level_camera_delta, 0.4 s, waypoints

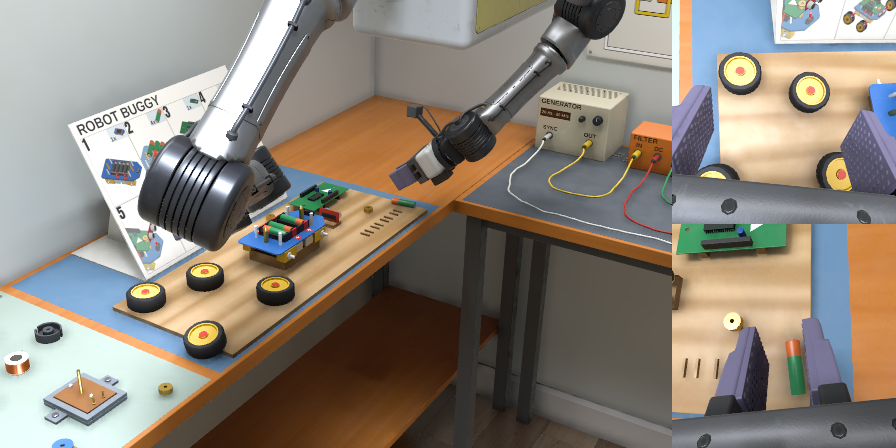R 128 748 1736, -72 61 33, 43 1 91, 28. L -210 634 1319, -55 61 57, 72 0 69, 94. Base. Camera 1672, 0 44 90, 100 1 0

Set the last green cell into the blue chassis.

R500541501499501496500 L500500500 B500500500
